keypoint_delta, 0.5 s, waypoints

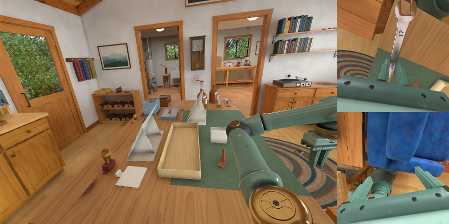R 693 360 -211, 0 100 0, 24 0 -97, 110. L 518 402 419, 1 100 0, -100 1 -1, 16. Base. Camera 630, -3 36 93, 100 8 0

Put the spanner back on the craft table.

R500500500499500505501500496 L500500500516499500484499500 B524495503
